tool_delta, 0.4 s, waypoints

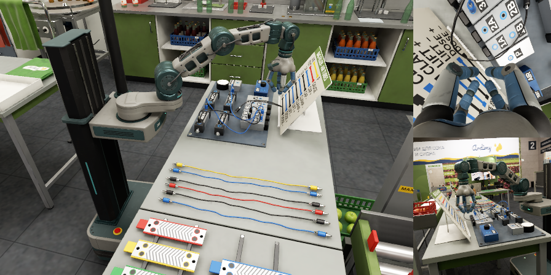R 338 609 1228, 0 100 0, 8 0 100, 25, tips 0 -22 157, 22 0 158, 0 22 157, -22 0 158. Base. Camera 1584, 0 59 81, 100 1 0

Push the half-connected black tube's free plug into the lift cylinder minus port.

R506494508500500500501t500499501i501500500m500500500r500500500 B500500499
